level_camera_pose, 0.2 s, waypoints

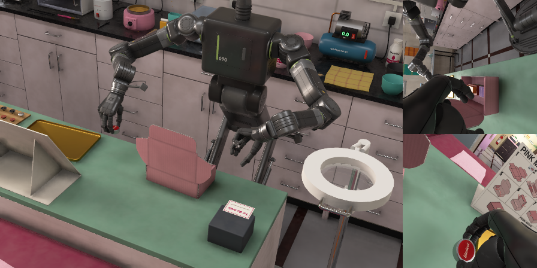R -287 1100 1712, -1 100 0, -47 0 -88, 33, tips 15 16 124, 24 65 125, 6 65 125, -11 43 56, -22 42 51. L 180 1018 1435, -50 83 -23, 35 -5 -94, 54, tips 15 -12 124, 24 -81 125, 6 -82 125, -10 -40 66, -21 -39 60. Camera 2005, 3 54 84, 100 -5 0
R428775678499600500453500412033t500500500i500500500m500500500r500500500l500500500 L545754609450583477535495406054t500500500i500500500m500500500r500500500l500500500

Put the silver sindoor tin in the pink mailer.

R452774665499600500453500412019t501517497i499491498m500492498 L545754609450583476535495407054t500501501
